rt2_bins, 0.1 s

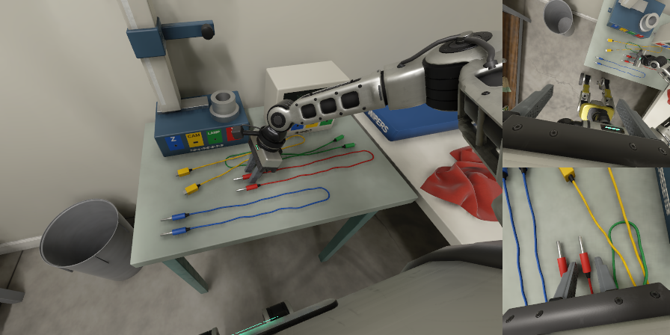R 461 -135 15, 1 37 -93, 100 -4 0, 30. L 356 189 607, 0 0 -100, 0 -100 0, 110. Base. Head -18 52. Camera 111 -23 515, 59 -19 -79, -31 -95 0

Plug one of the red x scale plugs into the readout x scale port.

0 128 128 128 128 128 128 184 128 128 128 128 128 128 0 128 128 128 128 128
